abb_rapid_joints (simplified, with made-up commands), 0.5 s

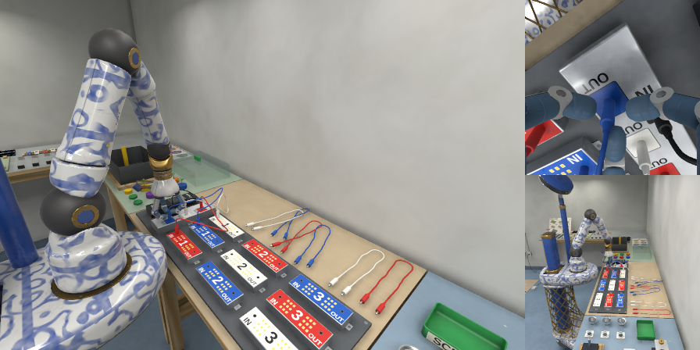R joints -12 21 29 133 -19 31 29, 318 204 58, -1 0 -100, 89 46 -1, 21, tips 0 -23 133, 18 10 132, -9 8 127. Torso joints 568. Base. Camera 42 -607 538, 62 69 -37, 75 -66 1
MoveAbsJ [-12.0,21.0,28.9,132.6,-19.3,30.6,29.0], v10, fine, tool0;
g_MoveTo 20.9;
Set_thumb [0.0,-22.6,132.9];
Set_index [17.8,10.3,132.4];
Set_middle [-9.5,7.6,126.8];
Set_torso [567.7];
Set_base [0.0,0.0,0.0];

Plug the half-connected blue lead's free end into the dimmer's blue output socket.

MoveAbsJ [-10.4,17.5,32.0,130.2,-14.8,36.1,26.1], v60, fine, tool0;
g_MoveTo 23.2;
Set_thumb [0.0,-18.9,133.2];
Set_index [16.0,9.2,132.8];
Set_middle [-18.7,9.3,133.6];
Set_base [-0.1,0.1,0.0];
